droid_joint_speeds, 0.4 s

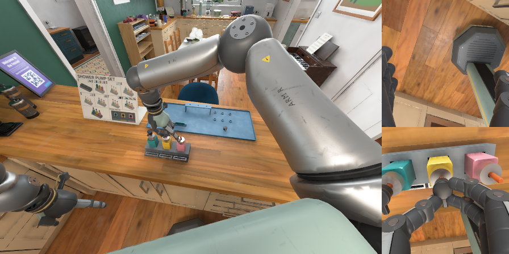R joints 114 -4 -121 80 -67 30 -75, 536 28 1101, -4 -7 -100, -38 -92 8, 4, tips 0 -13 143, 23 12 146, 0 9 145, -23 78 145. L joints 125 85 -134 143 -82 -6 -123, 299 362 1038, 0 0 -100, 0 -100 0, 126, tips 0 76 145, 23 -74 147, 0 -74 147, -23 -74 147. Torso joints 864. Base. Camera 132 -14 1589, 65 -15 -75, -22 -98 0

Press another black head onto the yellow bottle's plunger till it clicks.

[0.00, -0.01, -0.02, 0.00, 0.01, 0.01, -0.08, 0.96, 0.000, -0.065, 0.034, 0.000, 0.062, 0.030, 0.000, 0.045, 0.023, 0.000, 0.000, 0.000, 0.00, 0.00, 0.00, 0.00, 0.00, 0.00, 0.00, 0.00, 0.000, 0.000, 0.000, 0.000, 0.000, 0.000, 0.000, 0.000, 0.000, 0.000, 0.000, 0.000, 0.000, 0.000, 0.000, 0.000]
